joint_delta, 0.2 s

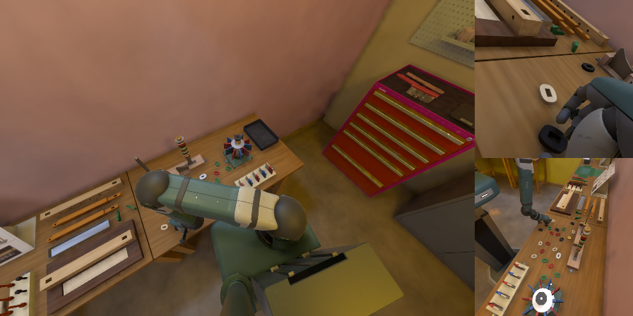R joints -60 76 114 -50 23, 257 396 18, -16 18 -97, 74 67 0, 26, tips 16 18 107, 17 75 107, 6 44 74. Torso joints 780. Base. Camera 5 150 978, 51 -18 -84, -33 -94 0

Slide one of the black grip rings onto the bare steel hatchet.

R507511482503530497t500502500i500498500m500500500 B500500500
